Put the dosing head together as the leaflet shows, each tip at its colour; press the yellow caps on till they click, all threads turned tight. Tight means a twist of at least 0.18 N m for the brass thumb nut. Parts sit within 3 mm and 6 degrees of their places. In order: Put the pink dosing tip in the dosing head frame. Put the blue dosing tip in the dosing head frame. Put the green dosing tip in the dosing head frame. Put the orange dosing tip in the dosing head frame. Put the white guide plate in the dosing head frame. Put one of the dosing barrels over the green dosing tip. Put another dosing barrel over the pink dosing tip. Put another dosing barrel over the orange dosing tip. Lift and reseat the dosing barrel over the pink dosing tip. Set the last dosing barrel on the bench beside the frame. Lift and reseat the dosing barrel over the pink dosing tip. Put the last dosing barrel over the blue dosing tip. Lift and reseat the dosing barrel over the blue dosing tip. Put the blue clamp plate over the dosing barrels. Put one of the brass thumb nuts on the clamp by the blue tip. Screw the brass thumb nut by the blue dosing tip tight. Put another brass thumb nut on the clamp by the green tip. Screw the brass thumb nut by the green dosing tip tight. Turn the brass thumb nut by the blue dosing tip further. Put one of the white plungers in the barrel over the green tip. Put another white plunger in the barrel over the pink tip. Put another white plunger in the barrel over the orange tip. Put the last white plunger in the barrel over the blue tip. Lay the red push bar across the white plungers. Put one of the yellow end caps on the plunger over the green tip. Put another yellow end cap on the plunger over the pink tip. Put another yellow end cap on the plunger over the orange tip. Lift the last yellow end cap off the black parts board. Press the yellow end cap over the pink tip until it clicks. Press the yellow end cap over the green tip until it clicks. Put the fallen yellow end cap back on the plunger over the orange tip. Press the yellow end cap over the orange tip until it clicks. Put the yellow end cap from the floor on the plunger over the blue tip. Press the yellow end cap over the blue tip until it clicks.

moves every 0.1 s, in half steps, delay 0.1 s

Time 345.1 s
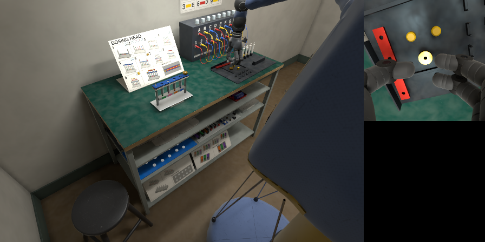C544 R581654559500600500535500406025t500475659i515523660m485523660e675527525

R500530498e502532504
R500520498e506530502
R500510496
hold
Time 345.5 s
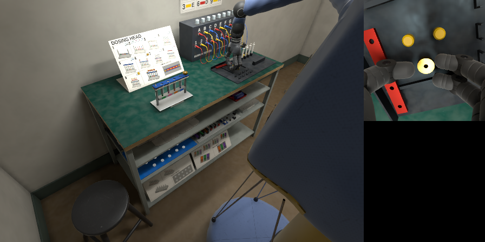C544 R581661559500600500535500406025t500475659i515523660m485523660e675531525

hold
R500498498
hold
hold
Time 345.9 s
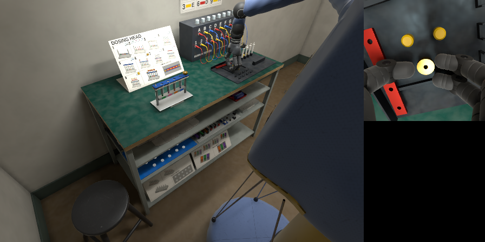C544 R581661559500600500535500406025t500475659i515523660m485523660e675532525

hold
Rt500505500i500494500m500495500
hold
Rm500495500
Rt500503500i500494500m500495500
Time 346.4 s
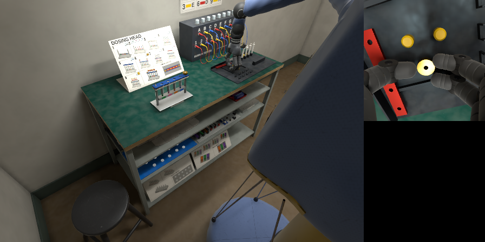C544 R581661559500600500535500406017t500479659i515518661m485519660e675532525

Rt500498500i500499500m500498500
Rt500500499i500498499m500499499
Rt500502498i500497498m500498498
Rt500504498i500497498m500498498
